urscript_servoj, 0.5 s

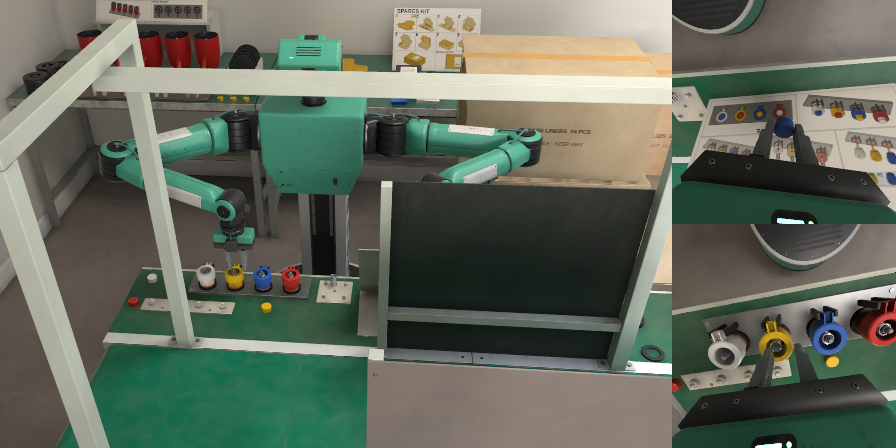R joints 98 48 -104 124 -90 80 -105, 468 -184 92, 1 0 -100, 0 100 0, 31. L joints 101 82 -99 132 -95 80 -144, 442 363 134, 21 -6 -98, 25 97 0, 28. Torso joints 486. Base. Camera 1988 273 1293, -82 -9 -56, -10 100 -2
servoj([1.7161, 0.8300, -1.8132, 2.1579, -1.5765, 1.4034, -1.8282]) # right
rq_move(184) # right
servoj([1.7553, 1.4373, -1.7283, 2.3064, -1.6610, 1.3943, -2.5200]) # left
rq_move(191) # left
set_torso([0.486])
set_base([0.000, 0.000, 0.0000])

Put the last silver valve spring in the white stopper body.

servoj([1.7021, 0.4741, -1.7807, 2.0736, -1.5515, 1.3859, -1.5584]) # right
rq_move(165) # right
servoj([1.7545, 1.4383, -1.7290, 2.3073, -1.6622, 1.3928, -2.5200]) # left
rq_move(254) # left
set_base([0.000, 0.000, 0.0002])
